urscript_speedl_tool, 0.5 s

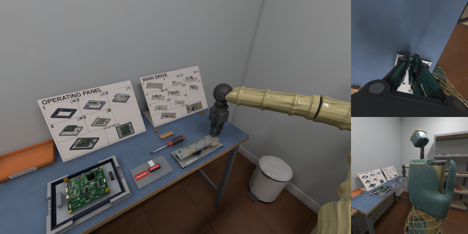R 211 553 636, 0 100 0, 52 0 -86, 8. Base. Head -20 35. Camera 607, 0 58 81, 100 0 0

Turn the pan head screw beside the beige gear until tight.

speedl(in_tool([-0.006, -0.020, -0.004, 0.01, -0.01, -0.97]), a=5)
rq_move(203)
set_base([0.000, 0.000, -0.002])
set_head([0.00, 0.00])
